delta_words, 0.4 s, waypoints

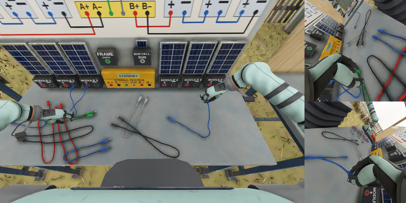R 258 485 345, 0 99 12, -100 -1 0, 8, tips 13 28 105, 19 48 106, 4 49 105. L -414 539 268, -6 99 13, -90 0 -43, 26, tips 13 -20 105, 18 -58 105, 3 -58 105. Base. Head 0 54. Camera 631, -1 82 57, 100 1 0

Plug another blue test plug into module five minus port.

R left 8 up 2 away 1 tipaway 0 close 8t503521492i498487494m500494498 L left 7 down 3 tipaway 0t500500500i500500500m500500500 B500497500
